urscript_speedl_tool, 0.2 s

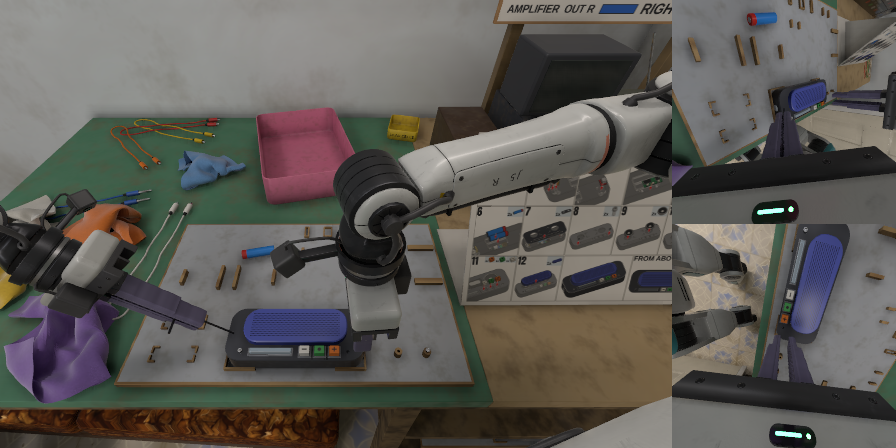R 36 439 215, 1 100 -1, -7 1 100, 14. L -205 428 236, 68 73 1, 73 -68 0, 2. Base. Head -19 45. Camera 524, 0 71 71, 100 0 0

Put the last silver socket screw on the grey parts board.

speedl(in_tool([0.224, 0.008, -0.002, 0.00, 0.00, -0.14]), a=5) # right
rq_move(226) # right
speedl(in_tool([0.000, 0.000, 0.000, 0.00, 0.00, 0.00]), a=5) # left
rq_move(255) # left
set_base([0.000, 0.000, 0.00])
set_head([0.00, 0.00])
